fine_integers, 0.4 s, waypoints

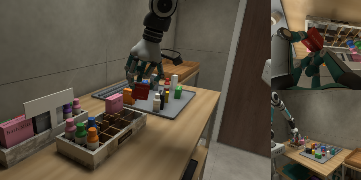R 571 134 170, 24 -2 -97, 81 55 19, 43, tips 0 -46 146, -20 7 93, 12 18 149, -12 18 149, 14 5 120. Base. Camera 377 707 354, 32 -89 -32, -94 -35 5
57086,13367,16962,13831,25671,1499,4321,0,-4569,14586,-2021,672,9253,1202,1818,14935,-1184,1775,14863,1354,451,12003,0,0,0

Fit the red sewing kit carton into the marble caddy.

59179,21038,15754,4718,28450,100,2835,0,-4052,14459,-2055,635,9398,1051,1572,14835,-1000,1321,14699,1739,552,11535,-19,-44,-3
